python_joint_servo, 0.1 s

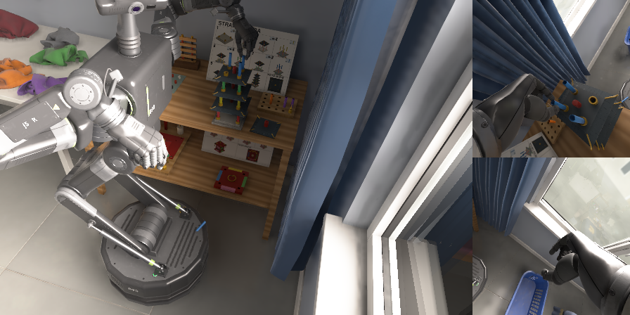R joints 76 119 -22 140 121 -81 30, 206 -336 1161, 1 0 -100, 100 8 1, 23, tips 15 20 125, 15 73 125, 7 44 74, -10 40 66, -22 39 59. L joints 98 116 -72 125 115 -72 -20, 270 422 1069, 4 -2 -100, -86 52 -5, 4, tips 16 -35 125, 16 -63 126, 7 -45 64, -10 -42 57, -22 -41 52. Torso joints 280. Base. Camera 500 -852 1757, -12 70 -70, 97 24 8
right.servo_j([1.335, 2.085, -0.389, 2.451, 2.106, -1.421, 0.515])
right.gripper.move(0.023)
right.move_thumb(0.015, 0.020, 0.125)
right.move_index(0.015, 0.073, 0.125)
right.move_middle(0.007, 0.044, 0.074)
right.move_ring(-0.010, 0.040, 0.066)
right.move_little(-0.022, 0.039, 0.059)
left.servo_j([1.704, 2.018, -1.257, 2.177, 2.004, -1.255, -0.353])
left.gripper.move(0.004)
left.move_thumb(0.016, -0.035, 0.125)
left.move_index(0.016, -0.063, 0.126)
left.move_middle(0.007, -0.045, 0.064)
left.move_ring(-0.010, -0.042, 0.057)
left.move_little(-0.022, -0.041, 0.052)
torso.move(0.280)
base.move(0.000, 0.000, 0.000)

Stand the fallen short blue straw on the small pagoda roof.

right.move_index(0.015, 0.074, 0.125)
right.move_little(-0.021, 0.039, 0.059)
left.servo_j([1.707, 1.979, -1.170, 2.145, 2.030, -1.328, -0.313])
left.gripper.move(0.018)
left.move_thumb(0.016, -0.023, 0.125)
left.move_index(0.015, -0.073, 0.126)
left.move_middle(0.007, -0.045, 0.067)
left.move_ring(-0.010, -0.042, 0.060)
left.move_little(-0.021, -0.039, 0.055)
